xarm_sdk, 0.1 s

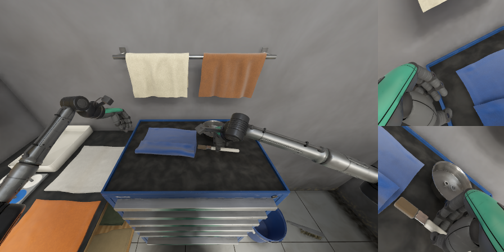R 483 -124 168, 1 0 -100, 100 -5 1, 9, tips 16 33 124, 21 58 126, 4 57 125, -13 55 122, -27 53 109. L 579 298 201, -1 -31 -95, -100 6 -1, 20, tips 15 -29 124, 21 -65 125, 4 -65 125, -13 -65 122, -27 -67 109. Base. Head 0 36. Camera 100 0 580, 79 0 -61, 0 -100 0
right.set_servo_cartesian([482.7, -124.2, 167.8, 179.5, -0.3, 87.3])
right.set_gripper_position(84)
right.move_thumb(15.5, 33.0, 124.3)
right.move_index(21.2, 57.9, 126.0)
right.move_middle(4.2, 56.9, 125.1)
right.move_ring(-13.2, 55.3, 121.8)
right.move_little(-27.3, 53.5, 109.1)
left.set_servo_cartesian([579.5, 297.9, 201.3, -179.6, -18.1, -93.6])
left.set_gripper_position(181)
left.move_thumb(14.9, -29.1, 124.3)
left.move_index(20.8, -64.6, 124.9)
left.move_middle(3.9, -64.6, 125.0)
left.move_ring(-12.6, -64.7, 121.8)
left.move_little(-27.2, -66.7, 108.8)
base.move(0.0, 0.0, 0.0)
head.move(-0.1, 36.1)

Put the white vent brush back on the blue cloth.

right.set_servo_cartesian([490.0, -88.2, 170.4, 179.5, -0.3, 87.3])
right.set_gripper_position(0)
right.move_thumb(14.8, 44.9, 120.5)
right.move_index(20.5, 51.1, 123.6)
right.move_middle(4.3, 54.7, 124.4)
right.move_ring(-12.8, 53.8, 121.8)
right.move_little(-27.4, 53.8, 109.2)
left.set_servo_cartesian([579.6, 298.3, 201.2, -179.6, -18.1, -93.6])
left.set_gripper_position(180)
left.move_thumb(15.0, -28.5, 124.2)
left.move_index(20.9, -65.1, 124.7)
left.move_middle(3.9, -64.5, 125.0)
left.move_ring(-12.6, -64.9, 121.8)
left.move_little(-27.1, -66.8, 108.8)
base.move(0.1, 0.1, 0.0)
head.move(-0.2, 36.0)
